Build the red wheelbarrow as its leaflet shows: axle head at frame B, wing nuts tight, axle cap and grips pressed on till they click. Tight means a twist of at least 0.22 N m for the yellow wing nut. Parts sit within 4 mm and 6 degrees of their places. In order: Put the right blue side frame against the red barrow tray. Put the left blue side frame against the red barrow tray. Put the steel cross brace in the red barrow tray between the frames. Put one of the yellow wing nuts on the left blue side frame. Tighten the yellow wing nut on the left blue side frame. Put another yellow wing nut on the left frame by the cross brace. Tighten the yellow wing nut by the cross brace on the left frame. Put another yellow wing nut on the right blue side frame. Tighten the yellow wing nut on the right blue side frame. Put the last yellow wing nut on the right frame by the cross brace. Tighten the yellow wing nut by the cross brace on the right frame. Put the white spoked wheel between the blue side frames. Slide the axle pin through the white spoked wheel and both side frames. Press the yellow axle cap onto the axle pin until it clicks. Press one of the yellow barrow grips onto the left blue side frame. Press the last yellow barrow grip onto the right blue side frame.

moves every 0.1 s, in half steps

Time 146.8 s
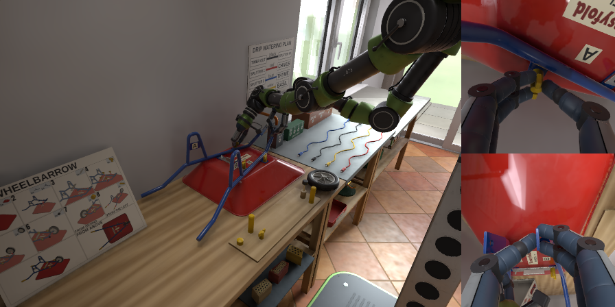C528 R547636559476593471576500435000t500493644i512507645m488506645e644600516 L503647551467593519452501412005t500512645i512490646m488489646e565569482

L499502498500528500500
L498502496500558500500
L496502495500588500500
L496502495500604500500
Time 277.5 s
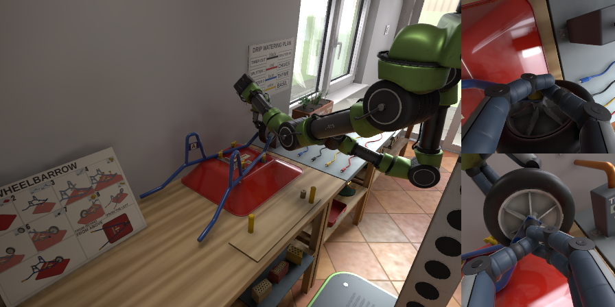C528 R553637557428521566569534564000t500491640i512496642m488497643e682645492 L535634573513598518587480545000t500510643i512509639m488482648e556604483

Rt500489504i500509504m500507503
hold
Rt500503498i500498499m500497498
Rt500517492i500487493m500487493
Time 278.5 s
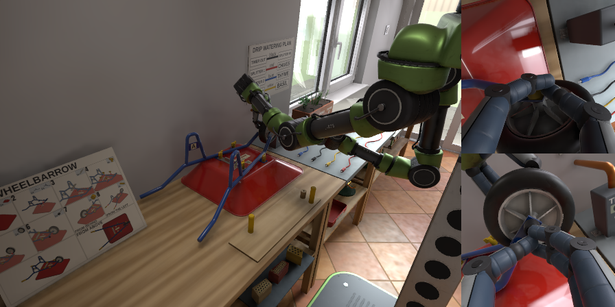C528 R553637557428521566569534564000t500491640i512498643m488498643e682645492 L535634573513598518587480545000t500510643i512509639m488482648e556604483

Rt500490504i500507503m500507503
hold
Rt500503499i500497499m500497499
Rt500517492i500487493m500487493
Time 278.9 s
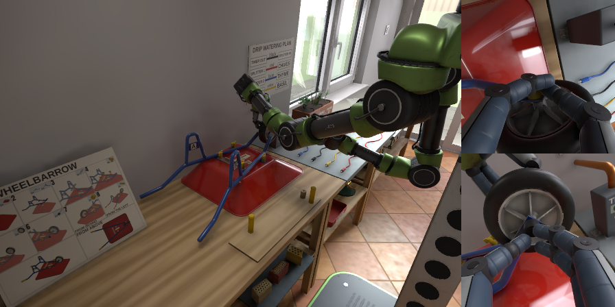C528 R553637557428521566569534564000t500485643i512501645m488501645e682645492 L535634573513598518587480545000t500510643i512509639m488482648e556604483

Rt500525487i500481489m500481489 Lt500481490m500533483
Rt500519490i500485491
Rt500511495i500490495m500490495
Rt500504499i500495498m500495498
Rt500498501i500500501m500500501
Rt500492503i500505502m500505502
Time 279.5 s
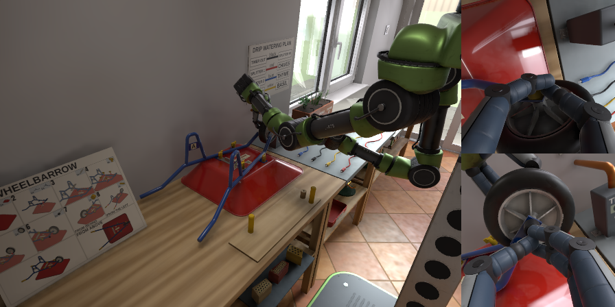C528 R553637557428521566569534564000t500491641i512497643m488497644e682645492 L535634573513598518587480545000t500510643i512509639m488482648e556604483

R503498496t500491503i500507502m500507502 Lt500487494i500503498m500523490
R509496491t500489503i500513503m500513503 Lt500497499i500501500m500506499
R514494487t500487503i500521503m500521503 Lt500501500i500499500m500499500
R514494487t500488502i500524502m500524502 Lt500502500i500497500m500498500
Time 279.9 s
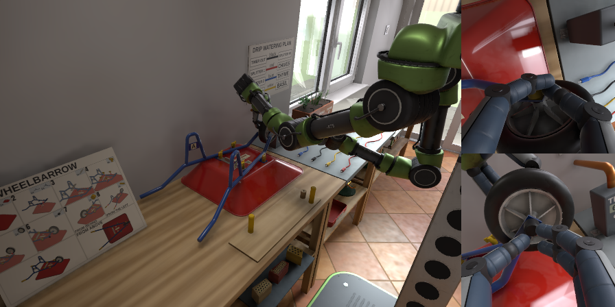C528 R554637556428521566569534564012t500480644i512509646m488509647e683645492 L535634573513598518587480545000t500512644i512509639m488480649e556604483

Rm500518500 Lt500503499i500496500m500497499
Lt500506500i500490502m500496499
Rt500499500i500504499 Lt500511502i500477506m500493498
Ri500501499m500501500 Lt500510503i500475508m500496499
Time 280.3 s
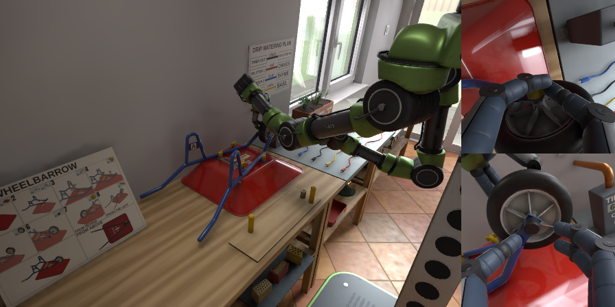C528 R555636555428521566569534564037t500472645i512527647m488526647e684645491 L535634573513598518587480545011t500516643i512502640m488476648e556604483

Rt500501501i500499500 Lt500507502i500477506m500500499
Rt500501500i500499500m500499500 L501500497i500481504
Li500490502m500503500
R499500498 Lt500501500i500496501
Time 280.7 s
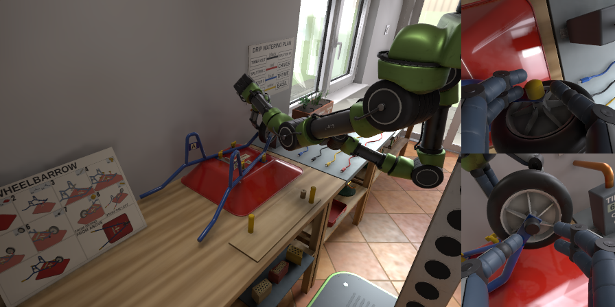C528 R555636555428521566569534564036t500473645i512526647m488526647e684645491 L535634573513598518587480545030t500523645i512477646m488476647e556604483

hold
hold
R500498496
hold
R501498497
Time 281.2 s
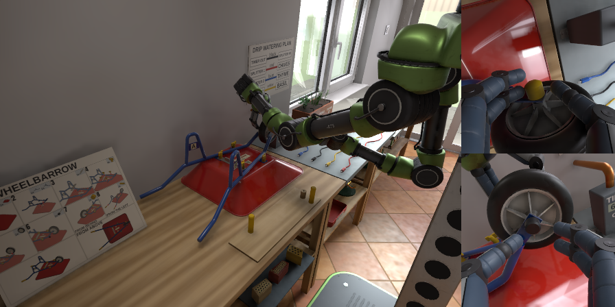C528 R555636555428521566569534564036t500473645i512526647m488526647e684645491 L535634573513598518587480545030t500524645i512477647m488477647e556604483

hold
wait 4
R515494486 L486498509t500503500i500498500m500498500
R529490473 L475496521
R544486461 L462486532
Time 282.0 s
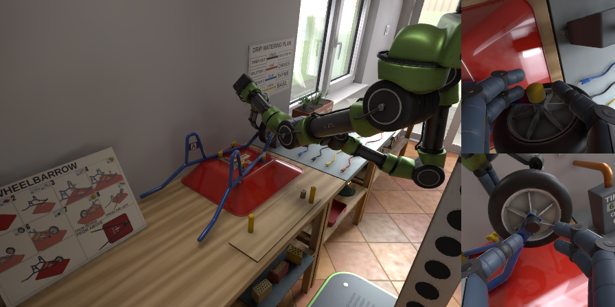C528 R556636553428521566569534564036t500473645i512526647m488526647e686645491 L533634574513598518587480545033t500525645i512476647m488476647e555602484

R552482464 L459472535
R556466491496502502500 L460458532
R551448524492504502500 L461450530504498500500
R531428565487502502500 L453456531521488501500
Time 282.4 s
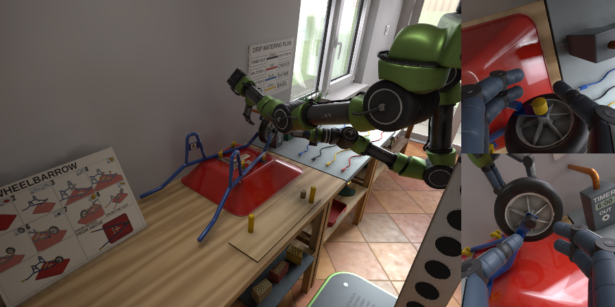C528 R564632551428522566569535563036t500473645i512526647m488526647e692643487 L527629580513598518587480545035t500526645i512475647m488475647e550589489

R508418596487496502500 L441468535541478503500
R500412615491492500500 L438478538559470507500
R509414620495488498500 L446480539571466510500
R547428604504492498500 L464472537577466517500
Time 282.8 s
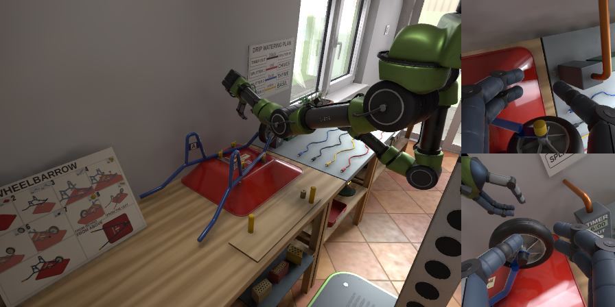C528 R565619567426526562567539563036t500473645i512526647m488526647e678646490 L518625587507590543581470550035t500526645i512475647m488475647e548596484

R587446580508496498500 L485460529581468521500
R609464548513502498500 L510448517582470527500
R608478522512506501500 L529438506581470530500
R587486505509508500500 L549432487579470531500
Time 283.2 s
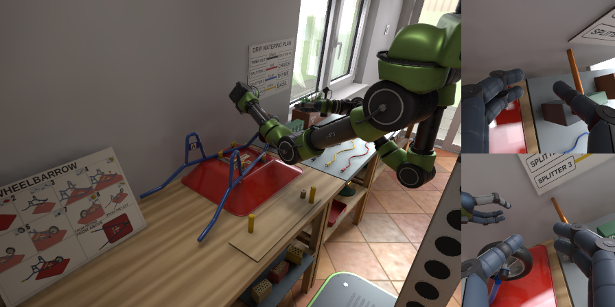C528 R579612577425523562566536566036t500473645i512526647m488526647e674646490 L516618592487564576577459548035t500526645i512475647m488475647e557615473

R563490501507506501500 L564428472579468531500
R538492500 L582428450577464532500
L596428427575460531500
R508496498502502499500 L605438403567456528500
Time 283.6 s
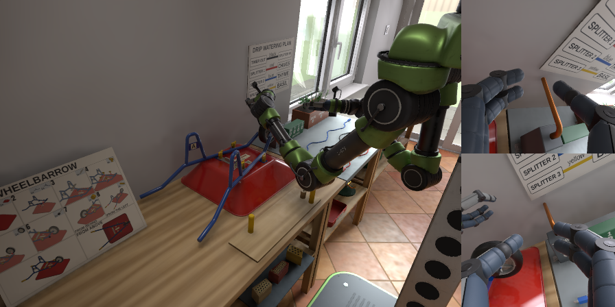C528 R587611578427521565568534566036t500473645i512526647m488526647e676645485 L524607588467531589577453544035t500526645i512475647m488475647e572632459

R503498496 L609450384559454525500
L604470370549452519500
L597488360538452515500
L588510356527452509500
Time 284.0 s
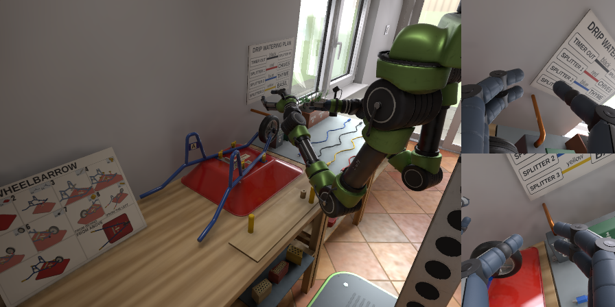C528 R588611578427521565568533565036t500473645i512526647m488526647e676645485 L542599569442496581571448548035t500526645i512475647m488475647e588643439

L579524356518452505500
L564534370508458503500
L549538385502464499500
L538540400497470499500
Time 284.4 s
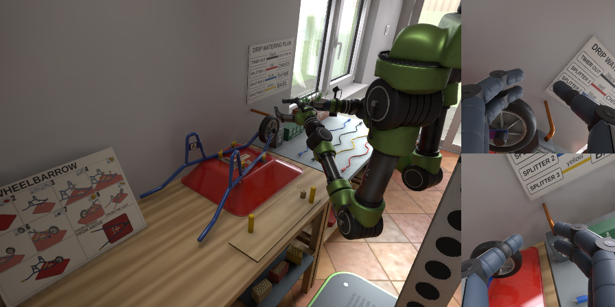C528 R588611578427521565568533565036t500473645i512526647m488526647e676645485 L552604548425489565559446559035t500526645i512475647m488475647e596646420

L536550399490470498500
L535564388485468496500
L534576375479466497500
L530586368473464495500
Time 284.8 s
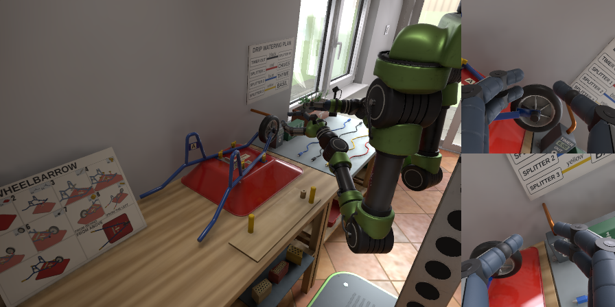C528 R587611578427521565568533565036t500473645i512526647m488526647e676645485 L557613531415495553548449572035t500526645i512475647m488475647e597646405

L524590364468466498500
L519592364463466498500
L512590363460468499500
L507588361458468500500
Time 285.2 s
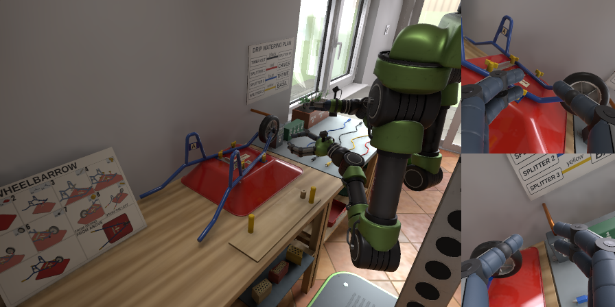C528 R588611578427521565568533565036t500473645i512526647m488526647e676645485 L560627510407504537533463587035t500526645i512475647m488475647e592643390

L501580358456468501500
L495572356456470501500
L490556363459472502500
L487542375461474503500
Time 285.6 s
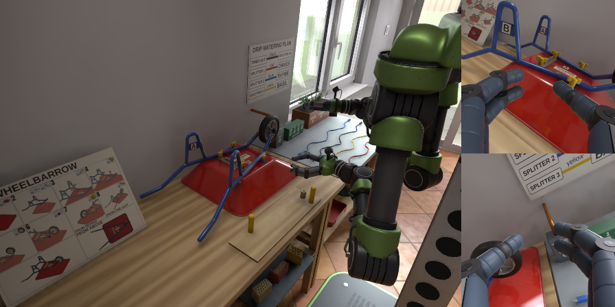C528 R588611577427521565568533565036t500473645i512526647m488526647e676645485 L559639488403510521519485597035t500527645i512475647m488475647e584638377

L487524400470478503500
L488510424477484502500
L493502452
L496498473492494502500
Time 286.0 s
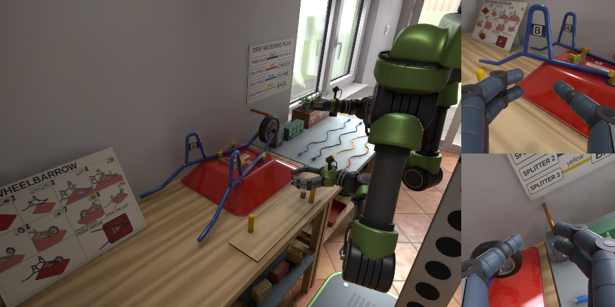C528 R587611577427521565568533565036t500473645i512526647m488526647e676645485 L557642474401511510510499600035t500527645i512475647m488475647e579634371

hold
hold
hold
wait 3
R503500501
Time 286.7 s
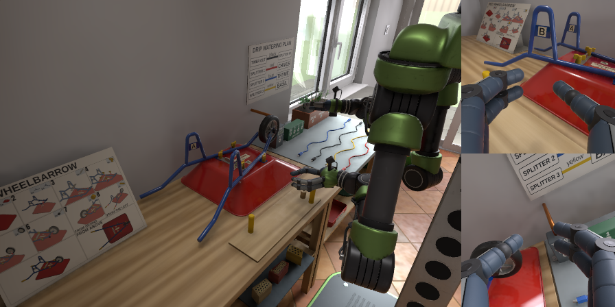C528 R588611577427521565568533565036t500473645i512526647m488526647e676645485 L557642473401510508508500600035t500527645i512475647m488475647e578633371

hold
hold
hold
hold
B500506500
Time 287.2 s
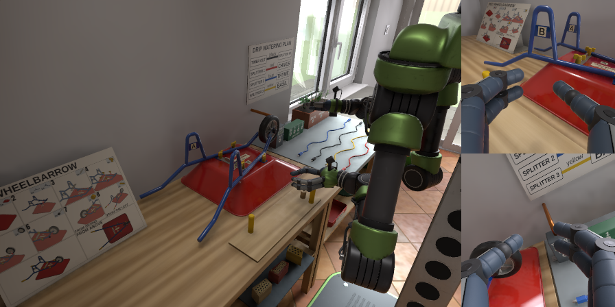C528 R588611578427521565568533565036t500473645i512526647m488526647e676645485 L557642473401510508508500600035t500527645i512475647m488475647e578633371

B500518501
B500534501
L494502492 B500548502
B500557503
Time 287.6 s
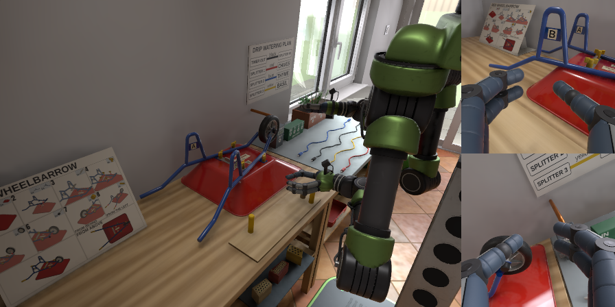C528 R580611569427521565568534565036t500473645i512526647m488526647e668645476 L549642464401510508508501600035t500527645i512475647m488475647e571633361

L497502495502500499500 B500559503
B500556502
R505500506 B500547502
B500534502
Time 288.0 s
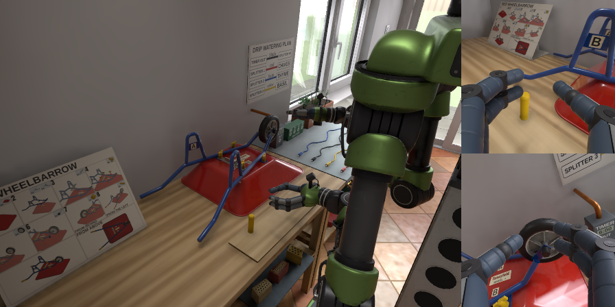C528 R563611550427521565568533566036t500473645i512526647m488526647e653645459 L533642444401511507507500600035t500527645i512475647m488475647e556633343

B501517501
hold
hold
L504498503
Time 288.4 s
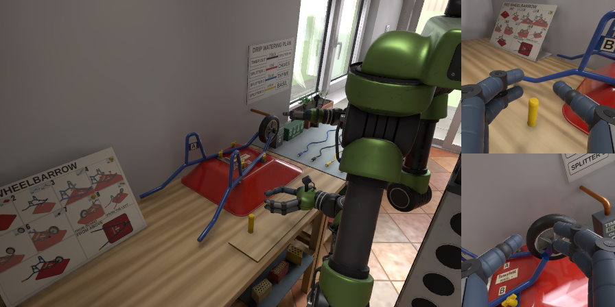C528 R561611548427521565567533566036t500473645i512526647m488526647e649645456 L531642442401510507507500600035t500527645i512475647m488475647e553634341

hold
hold
hold
hold
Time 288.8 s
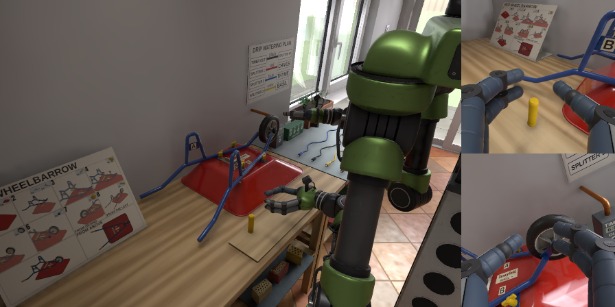C528 R560611547426521564567533566036t500473645i512526647m488526647e649645456 L531642442401511507507500600035t500527645i512475647m488475647e554633340

hold
hold
R502506499 L502506499
R502518499e500518500 L502518499e500518500
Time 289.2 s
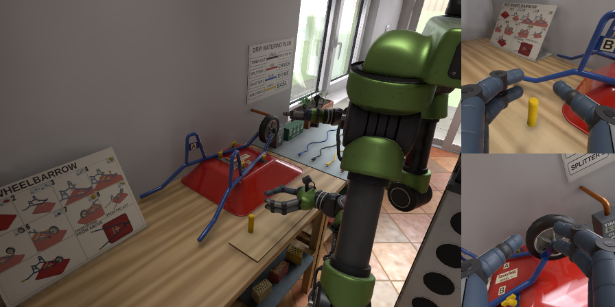C528 R560611547426521564567533566036t500473645i512526647m488526647e649645456 L531642442401510507507500600035t500527645i512475647m488475647e554633340

R502536499e500536500 L502538499e500536500
R502556499e501552497 L500556500e500552500
R500566500e503558496 L500566500e500558500
R500566500e503558496 L500566500e500558500
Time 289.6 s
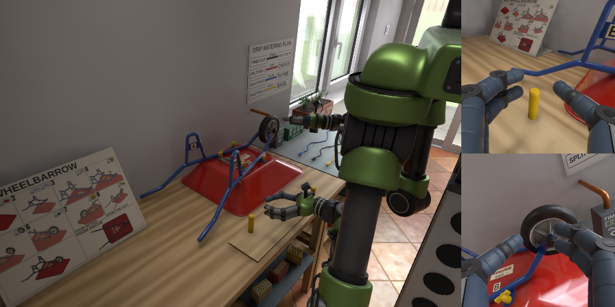C528 R560618547427521564567533566036t500473645i512526647m488526647e650651455 L531650442401510507507500600035t500527645i512475647m488475647e554640340

R500560500e502558499 L502560499e500558500
R502556499e500558500 L502556499e500558500
R502554499e500558500 L502554499e500558500
R502548499e497558504 L502548499e500558500
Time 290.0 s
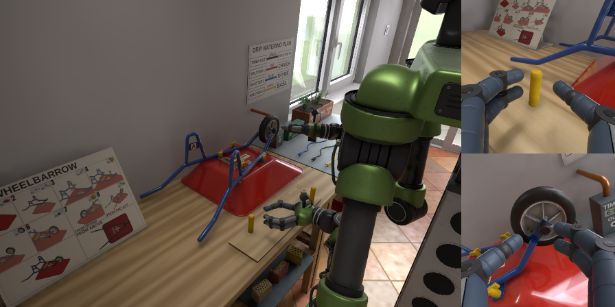C528 R560628547426521564567533566036t500473645i512526647m488526647e650660455 L531659442401510507507500600035t500527645i512475647m488475647e554649340

R502534499e496550506 L500534500e500548500
hold
hold
L502502499
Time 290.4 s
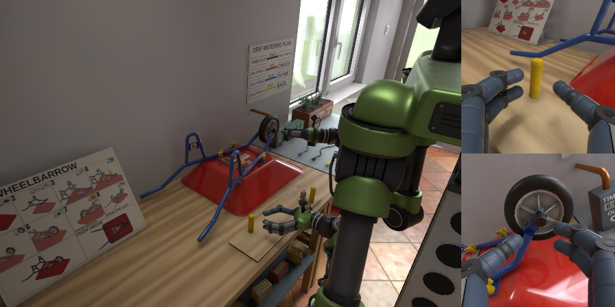C528 R560632547426521564567533566036t500473645i512526647m488526647e649667456 L531663442401510507507500600035t500527645i512475647m488475647e554655340

hold
hold
hold
L484502499
L468502498
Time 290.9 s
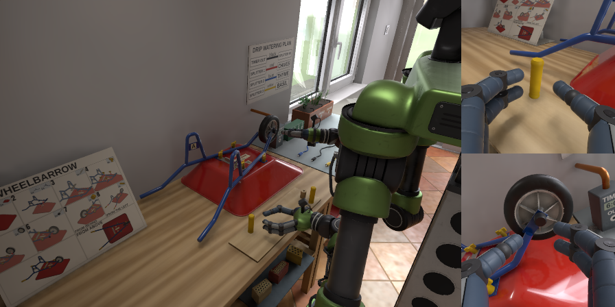C528 R560632547426521564567533566036t500473645i512526647m488526647e649667456 L530664442401510507507500600035t500527645i512475647m488475647e554655340

L450504497
L445504500500502500500
L447504501
L456504501
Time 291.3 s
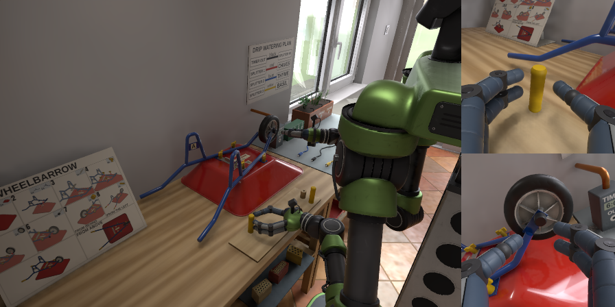C528 R560632547426521564567533566036t500473645i512526647m488526647e649667456 L521664442401511507507500600035t500527645i512475647m488475647e564653335

L471502500
hold
hold
hold
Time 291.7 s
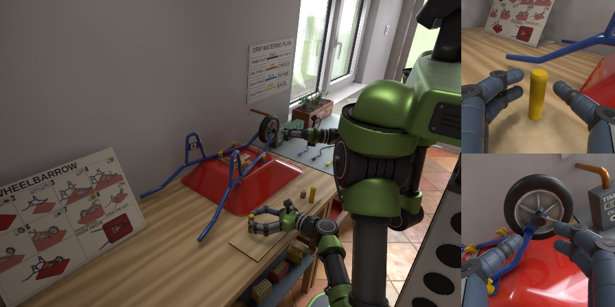C528 R560632547426521564567533566036t500473645i512526647m488526647e649667456 L519665442401510508508500600035t500527645i512475647m488475647e569653334

hold
Lt500497500i500504500m500505500
Lt500489500i500511500m500511500
Lt500498499i500502499m500503499
Lt500499501i500502500m500503500
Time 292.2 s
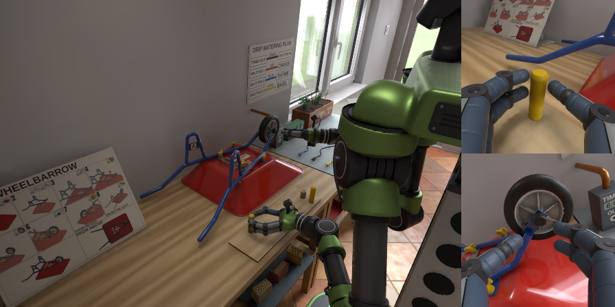C528 R560632547426521564567533566036t500473645i512526647m488526647e649667456 L519665442401510508508500600023t500521645i512481646m488481647e569653334

Lt500496501i500504500m500504500
Lt500496500i500504500
Lt500494500i500505500
Lt500497499i500502500m500503499
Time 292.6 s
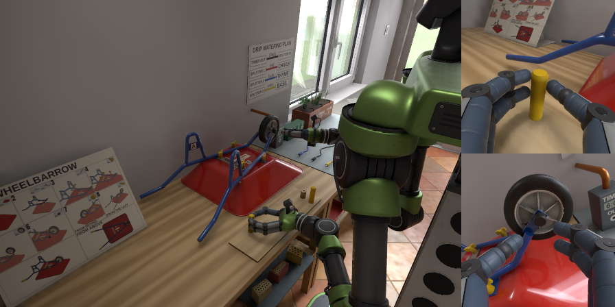C528 R560632547426521564567533566036t500473645i512526647m488526647e649667456 L519665442401510508508500600017t500518646i512484647m488484647e569653334

hold
Lt500497499i500502499m500504499
hold
Li500502499
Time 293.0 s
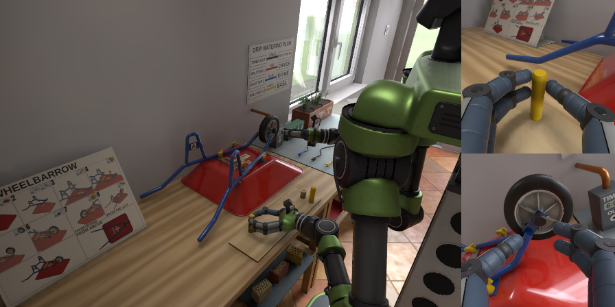C528 R560632547426521564567533566036t500473645i512526647m488526647e649667456 L519665442401510508508500600015t500517645i512485646m488485647e569653334

hold
hold
R493502508 L500482500
R484504517 L499462503
R474508524 L495442503500498504500
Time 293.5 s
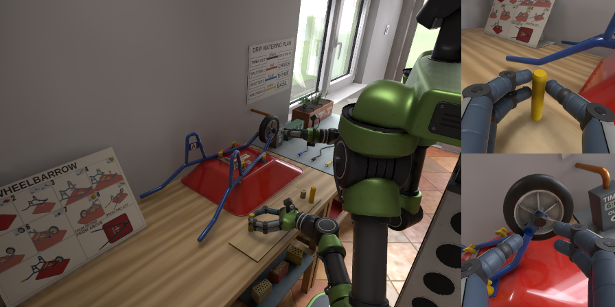C528 R560632548426521564567533566036t500473645i512526647m488526647e649667457 L519663442401510508508500600015t500517645i512485646m488486647e569653334

R471508527 L490428503499496512500
R469510528 L475412499499488529500
R469508528 L462398494496480548500
R469508528 L452388488493472565500
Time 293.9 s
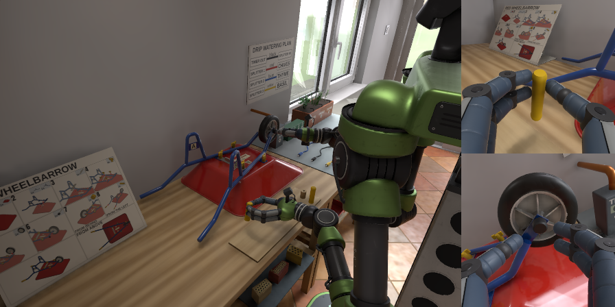C528 R555634553426521564567533566036t500473645i512526647m488526647e646668462 L515650442400499503503501600014t500517645i512485646m488486647e572655337

R469508528 L451382481490466576500
R473506526 L456382477487462579500
R475506523 L463386473484458578500
L469392473480456578500
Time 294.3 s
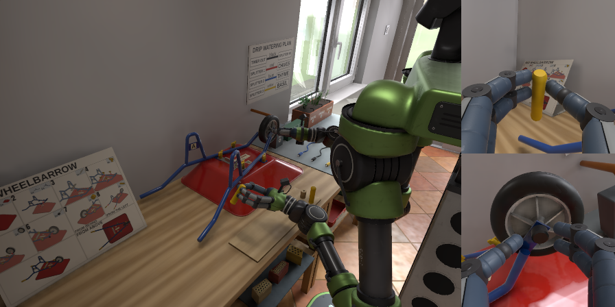C528 R550635557426521564567533566036t500473645i512526647m488526647e644668467 L508631439410459486482504598014t500517645i512485646m488486647e580659345

R492502506 L475398472476454576500
L479406475471452574500
L483414477469452570500
L482422482466450567500
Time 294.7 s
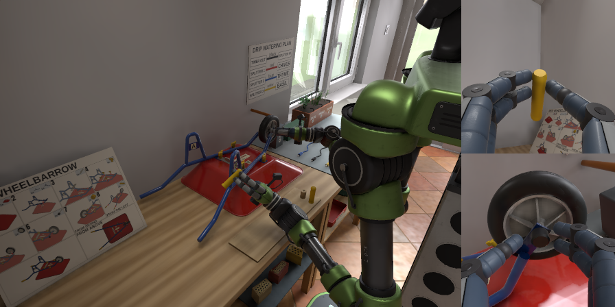C528 R549636558426521564567533566036t500473645i512526647m488526647e643668468 L505615434439425474456505590014t500517645i512485646m488486647e586662356

L483430484461448563500
L481438487458446560500
L480444490454446557500
L474454492453446556500
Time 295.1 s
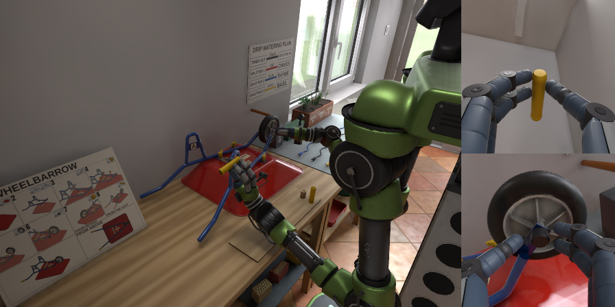C528 R549636558426521564567533566036t500473645i512526647m488526647e643668468 L503605433470407478434504575014t500517645i512485646m488486647e587665368

L471460496450446553500
L468470498448444549500
L466476499447444547500
L462484498444446545500
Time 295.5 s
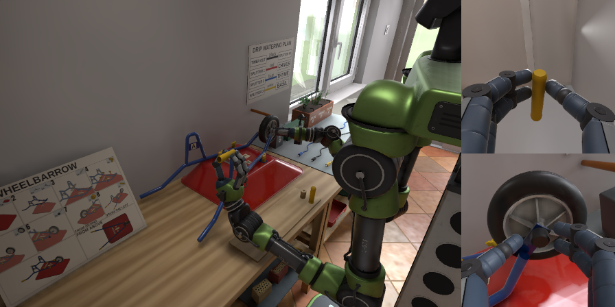C528 R549636558426521564567533566036t500473645i512526647m488526647e643668468 L498598433505400504413498549014t500517645i512485646m488486647e584667377

L458492500443448543500
L456502501440448542500
L453510505438450541500
L452518505434452538500
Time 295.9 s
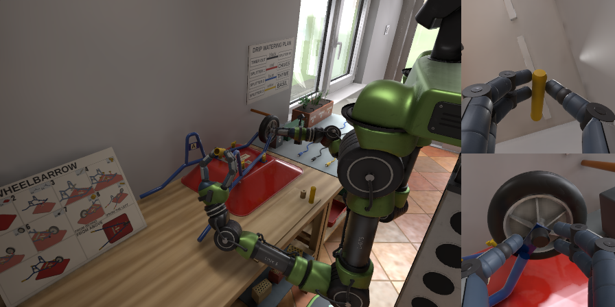C528 R549636558426521564567533566036t500473645i512526647m488526647e643668468 L492598434522410538404488525014t500517645i512485646m488486647e578668383

L450528506431454537500
L449538504428456535500
L447548505425460534500
L446560504423464530500
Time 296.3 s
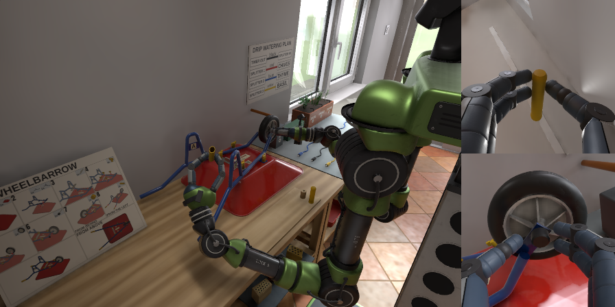C528 R549636558426521564567533566036t500473645i512526647m488526647e643668468 L484604436524436573404475509014t500517645i512485646m488486647e570668385

L445570502421468529500
L445580495419470525500
L447586490416472523500
L448594483414476519500
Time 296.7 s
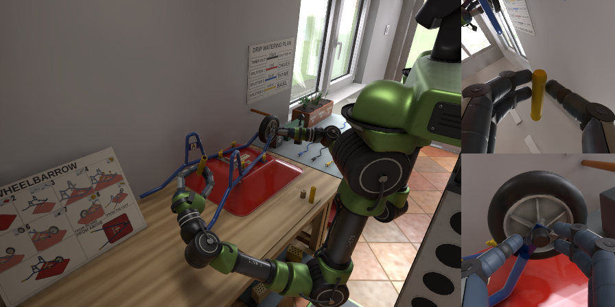C528 R549636558426521564567533566036t500473645i512526647m488526647e643668468 L475617437516476596407464507014t500517645i512485646m488486647e563668385

L451598477413480517500
L456602468411482514500
L460602459410484512500
L468602451409488510500
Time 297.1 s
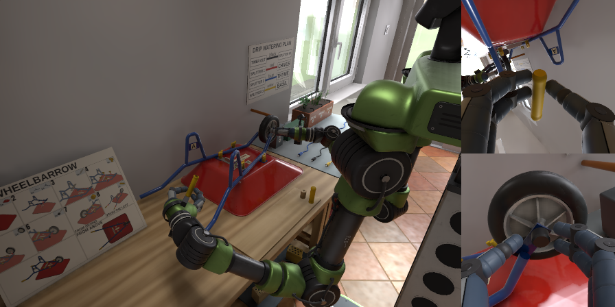C528 R549636558426521564567533566036t500473645i512526647m488526647e643668468 L468634433506523597409461515014t500517645i512485646m488486647e557667384

L473598444408490506500
L481592436409494504500
L489586430408496502500
L499578428409500499500
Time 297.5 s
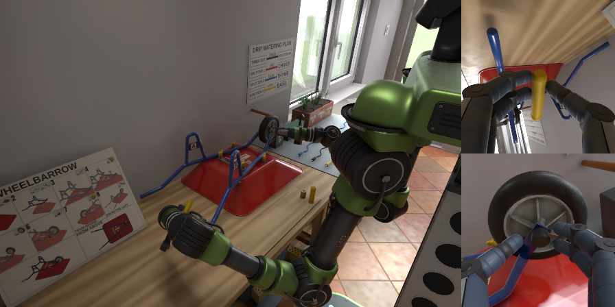C528 R549636558426521564567533566036t500473645i512526647m488526647e643668468 L464650423501566575410469529014t500517645i512485646m488486647e551666383

L508568428410504497500
L517556434415506494500
L522546443424508494500
L520544464445508495500
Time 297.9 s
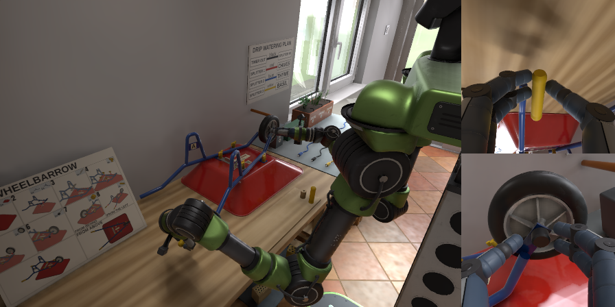C528 R549636558426521564567533566036t500473645i512526647m488526647e643668468 L465661412504592538410487542014t500517645i512485646m488486647e547665385

L517548485465506497500
L513548498
L509542505493502499500
L504528505
